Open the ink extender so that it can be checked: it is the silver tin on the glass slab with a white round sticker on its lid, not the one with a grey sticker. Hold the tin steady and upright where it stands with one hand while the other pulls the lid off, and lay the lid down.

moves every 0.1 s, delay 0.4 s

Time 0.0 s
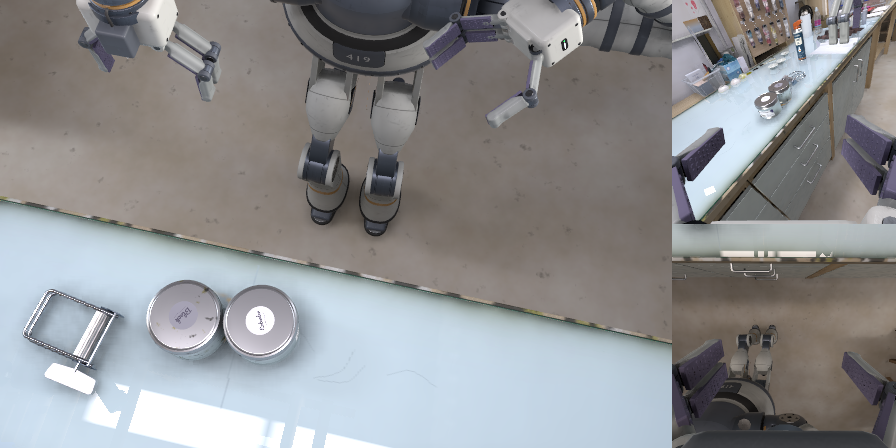C569 R444657361500600500403500522120e414632411 L534655355420535450458526587120e634676390

hold
R502501494498498500500 L496503494
R505503485496494499500 L491508486501499502500
R509506473494490498500 L484513475502498503500
R512509465491487498500 L479517466503497504500
R515510460489485498500 L476520462503497504500
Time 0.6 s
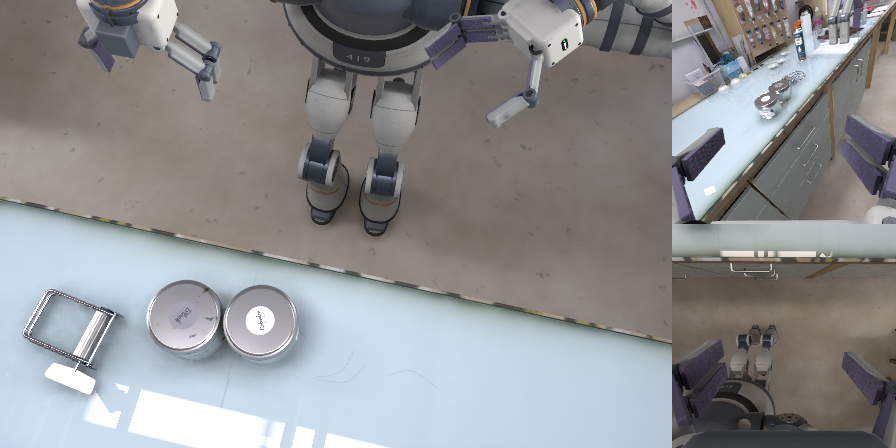C569 R444657360500600499402500521120e414632411 L534655354420535450458526587120e634675390

R515510459489484497500 L475521462502497505500
R515510459489484497500 L475521463502496505500
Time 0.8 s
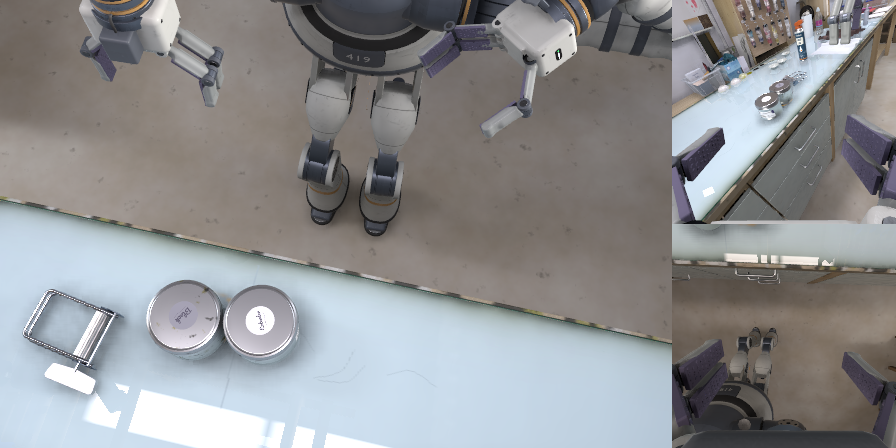C569 R445657357501600497402502517120e415632410 L532657351420534450457525587120e633675389

R515511459488485497500e502511482 L475522463502496505500e484499472
R515511459488484497500e502513482 L474523463502496505500
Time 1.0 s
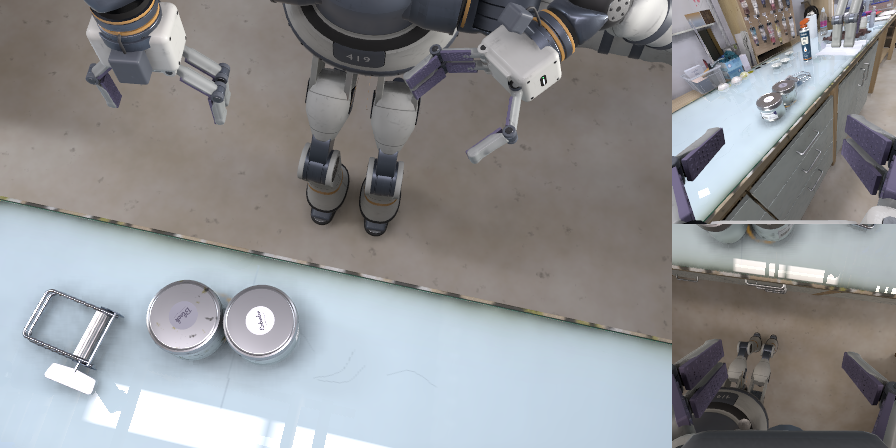C569 R448659349503600491400504508120e416633407 L527660344420534450454522586120e632674386

R515512459488484497500e502513482 L473524463503497505500
R516513460488484497500e503513483 L473524465503497505500
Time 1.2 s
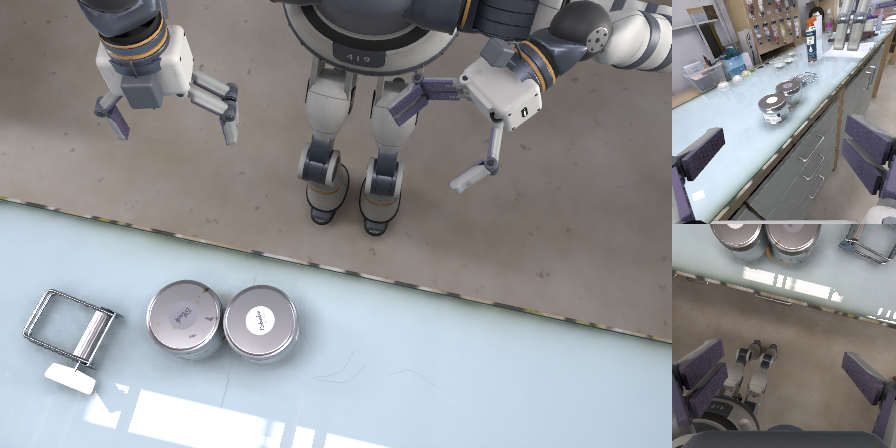C569 R451661341506599485400506496120e417634404 L522665336420532449452519586120e629672381

R516513460487485497500e503513483 L473524466502496505500
R516515461488485497500e503516483 L472527468502496505500
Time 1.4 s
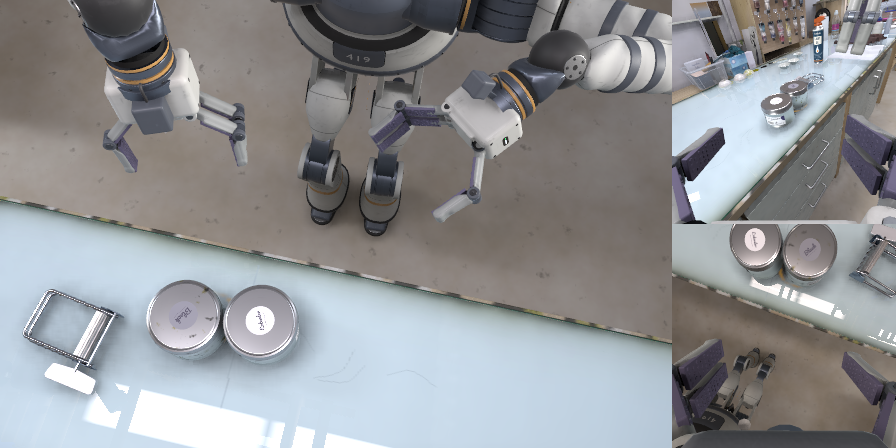C569 R454664333510597478401507485120e418636400 L517669329421531447450516585120e626672376

R516515461488484497500 L470527470502496505500
R516518463488484497500 L469530474502497505500
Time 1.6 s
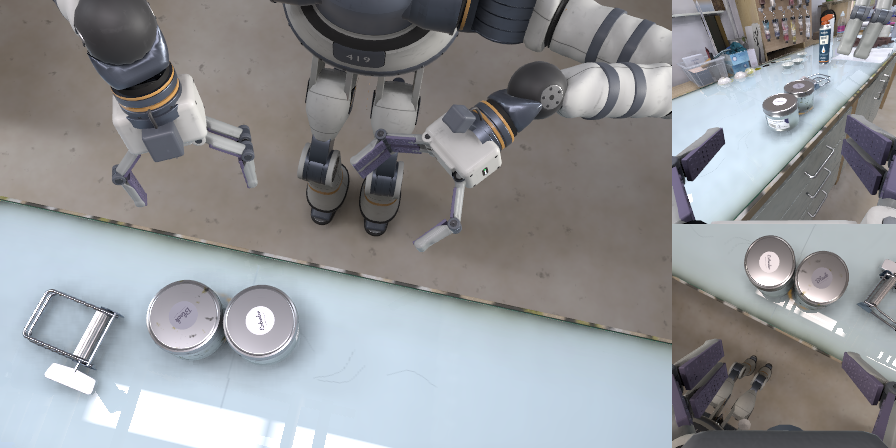C569 R457666325514595473404507474120e419639396 L511674322421530446448512584120e622672369

R517520464488484497500 L467531478502497505500
R515520470489487497500 L470529485502497504500
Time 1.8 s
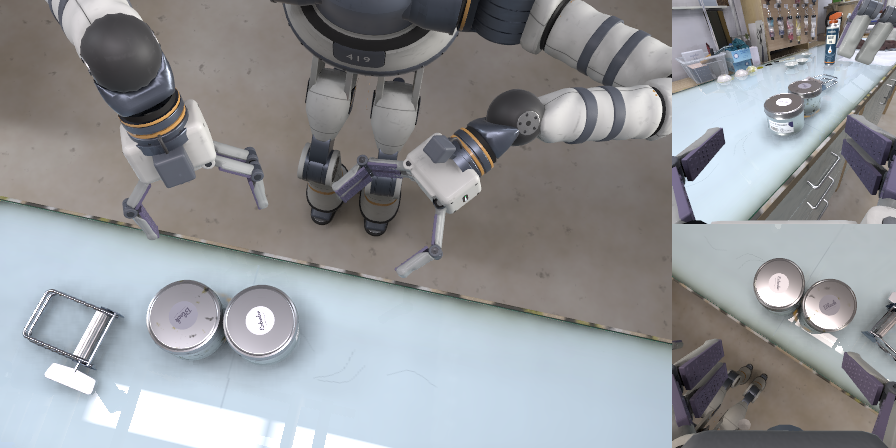C569 R460669317519593467407506464120e420641392 L506679315421528445445509583120e617673364

R512518479491490498500 L477523493502497503500
R507512488494493499500 L486515498501498502500
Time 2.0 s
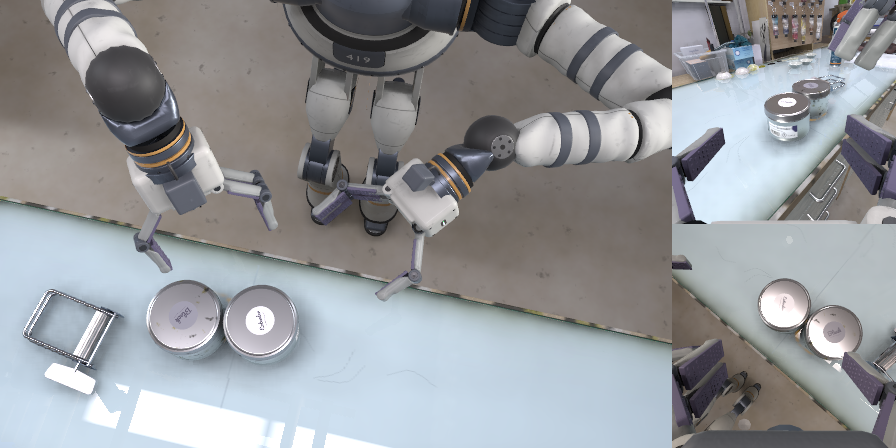C569 R464673308526589463413505450120e422646387 L498686308422526444443505582120e609677355

hold
hold
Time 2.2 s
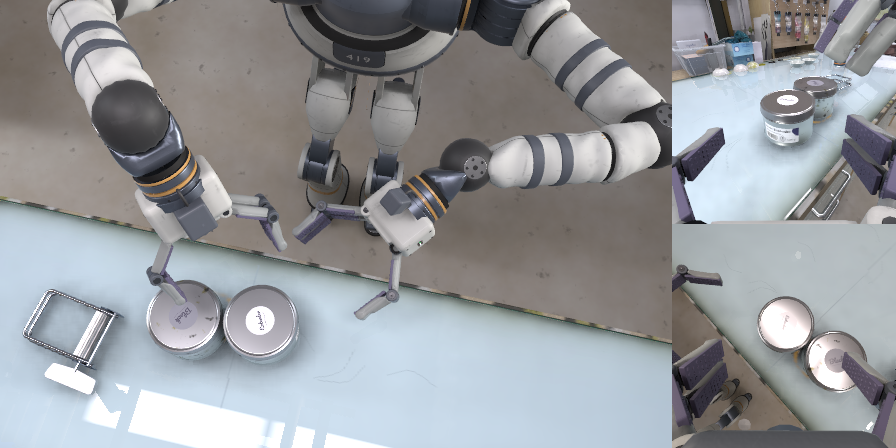C569 R466676303531587460418503443120e423648385 L493691305422525443442503581120e606680352

L500500500
hold
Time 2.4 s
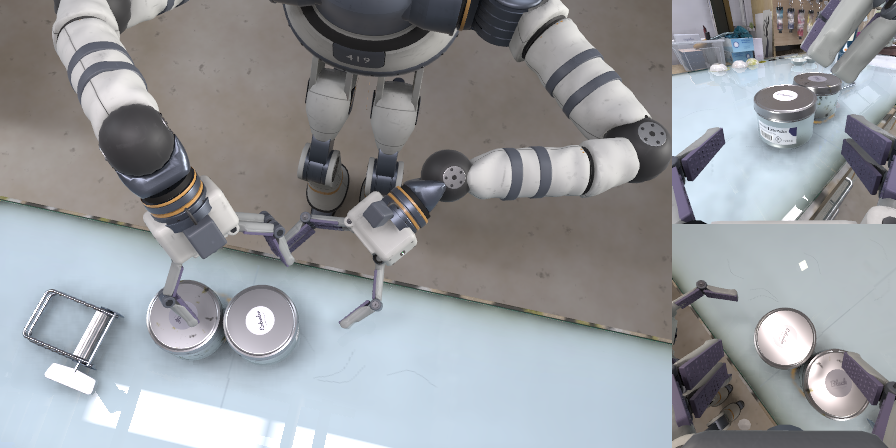C569 R468680299534584458421501438120e423651383 L489695304422525442440501580120e601684349

R501501499499500499487 L498501499
R504507495 L492505494
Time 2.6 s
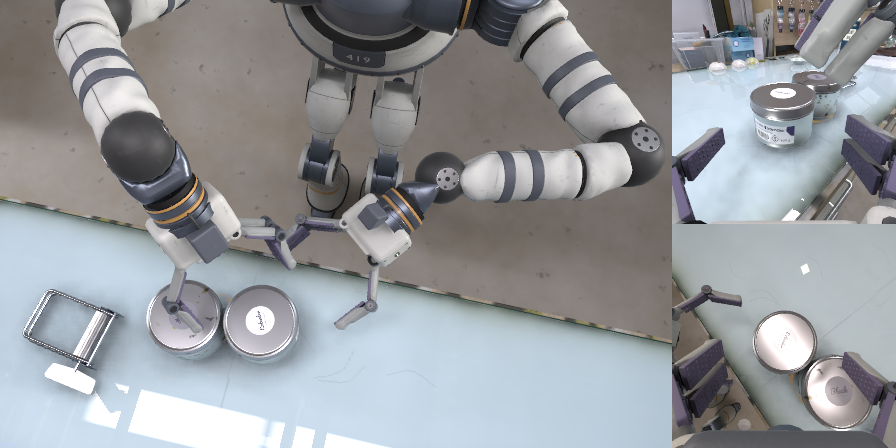C569 R469680298535583457423500437120e423652382 L488696304423524442440500580120e599686348

R506513492500500500500 L485508488
R508518489 L481511484
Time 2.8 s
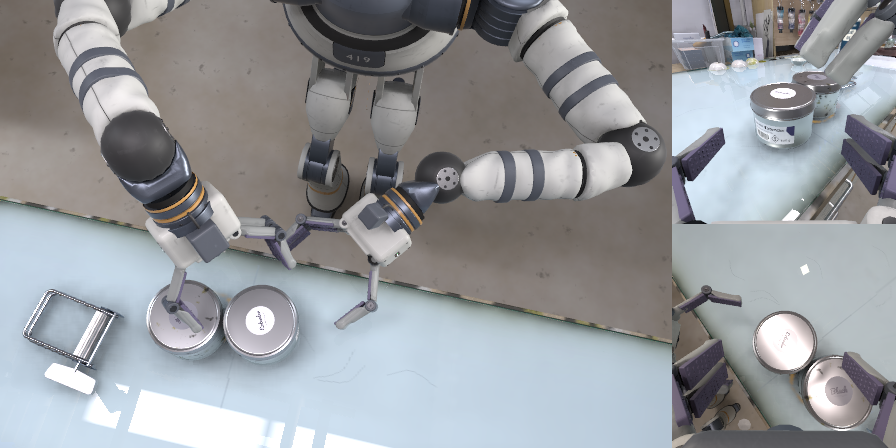C569 R469680299535583457423500437120e423652382 L488696304423524442440500580120e599686348

R508518489 L479510483
R507517491 L481508485
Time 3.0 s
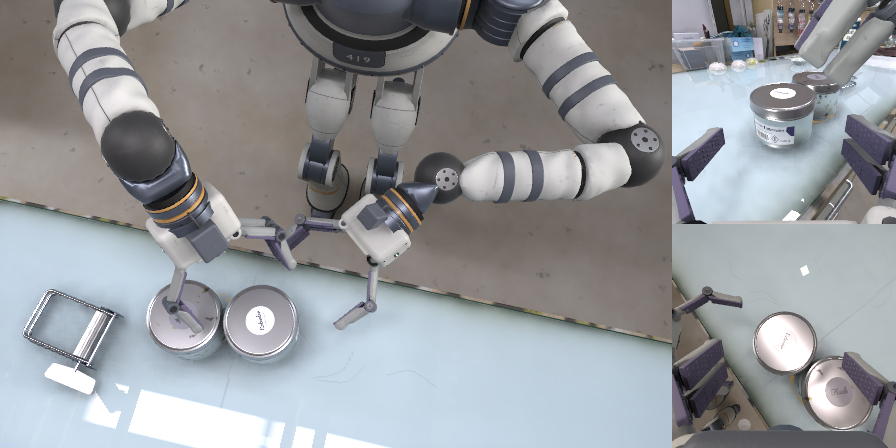C569 R469681298536583456423500437120e422653382 L487696303423524442440500580120e598686348

R505513493 L485506488500500501487
R503510496 L490504492
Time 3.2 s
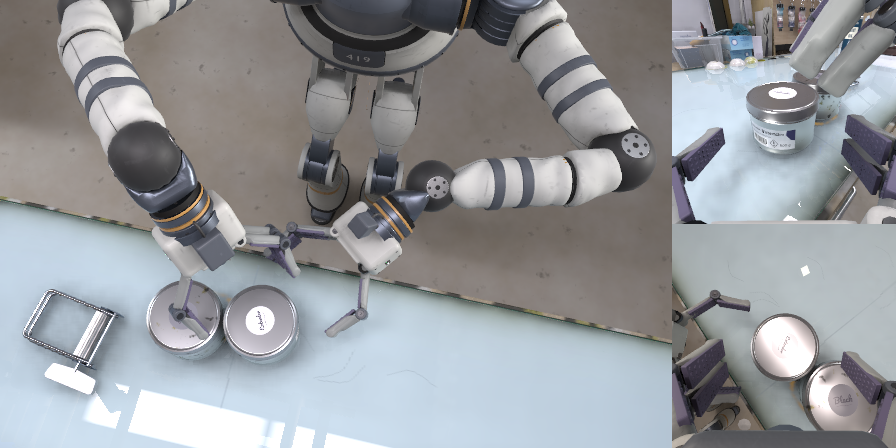C569 R471685296535583457422500437107e424654380 L483698300423525442440500580120e594687346

R502506498 L494503495
Re499506497
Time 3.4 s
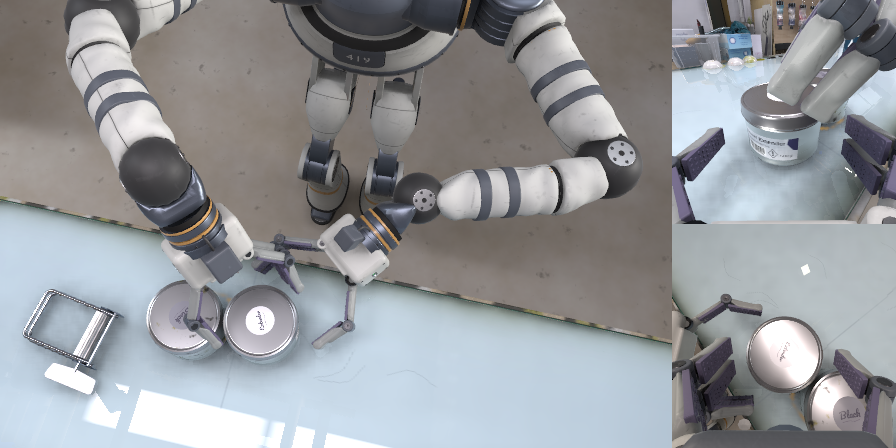C569 R472687294535583457423500437107e425655379 L480700298423524442440500580120e592688345

hold
hold
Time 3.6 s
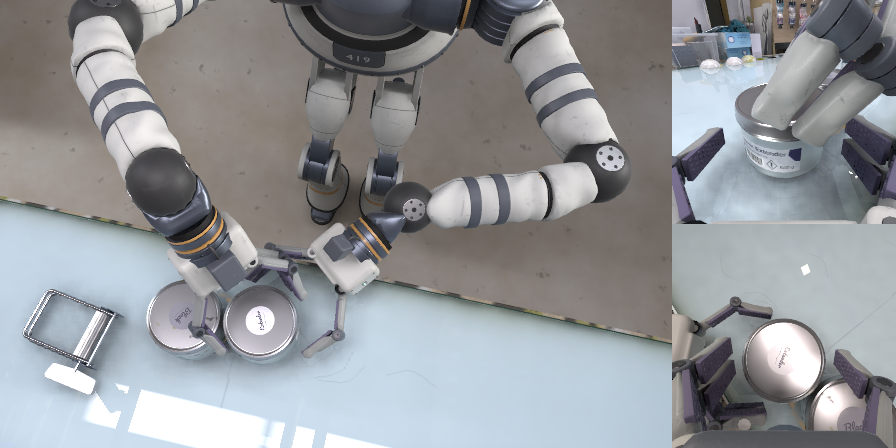C569 R473690293535583457423500437107e426656378 L477701295422524442440500580120e588689344

R500500500500500500467 L500499500500500500467
R500500500
